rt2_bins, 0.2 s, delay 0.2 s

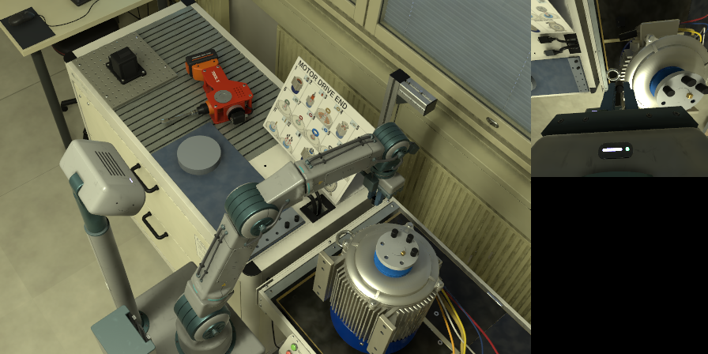R 549 -88 437, 0 -1 -100, -2 -100 1, 14. Base. Camera -273 -620 1798, 38 45 -81, 78 -63 2

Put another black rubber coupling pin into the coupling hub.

0 115 93 136 128 128 128 255 128 128 128
